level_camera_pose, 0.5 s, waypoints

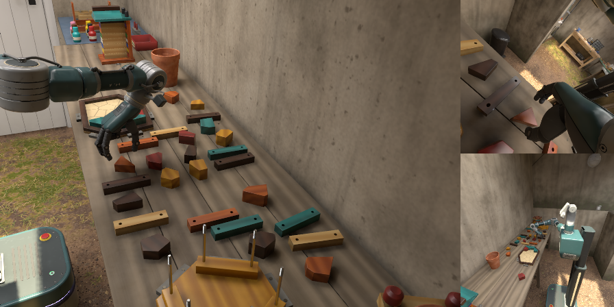R -276 562 899, 0 100 0, -83 0 -56, 60, tips 15 9 124, 24 83 126, 6 85 126, -10 40 66, -21 39 59. Base. Camera 625, 3 52 85, 100 -5 0
R431641475500600500417500444060t500500500i500500500m500500500r500500500l500500500 B500500500

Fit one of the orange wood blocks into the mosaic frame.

R431647475501600500414500449044t500508500i500492500m500491500
